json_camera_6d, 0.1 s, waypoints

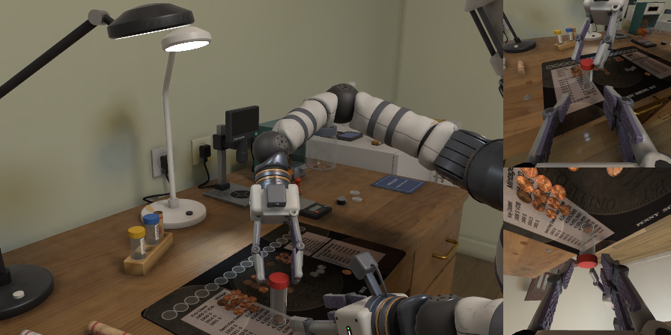R 44 169 741, 3 88 -47, 100 -1 5, 46. L 97 217 659, -46 23 86, 86 -15 50, 55. Camera 474, 0 -96 -29
{"right": {"position": [0.044, 0.169, 0.741], "rotation": [-0.039, 0.472, 0.881, 0.999, -0.011, 0.051], "gripper": 0.046}, "left": {"position": [0.097, 0.217, 0.659], "rotation": [-0.239, -0.963, 0.126, 0.856, -0.148, 0.495], "gripper": 0.055}}

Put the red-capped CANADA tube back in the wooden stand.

{"right": {"position": [0.044, 0.168, 0.743], "rotation": [-0.039, 0.471, 0.881, 0.999, -0.012, 0.051], "gripper": 0.025}, "left": {"position": [0.097, 0.217, 0.658], "rotation": [-0.241, -0.962, 0.130, 0.860, -0.149, 0.487], "gripper": 0.055}}
